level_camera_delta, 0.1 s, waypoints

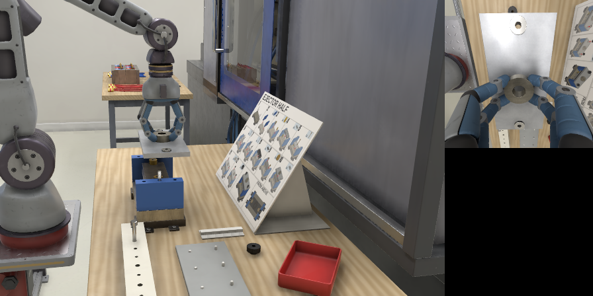R -148 312 1189, 1 100 0, 97 -1 23, 28, tips 19 -22 146, 18 23 146, -18 22 146, -18 -22 146. Base. Camera 1353, 1 28 96, 100 -2 0

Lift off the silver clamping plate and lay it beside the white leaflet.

R516493549500500500486t499536480i500451467m500451468r500549468 B500500500
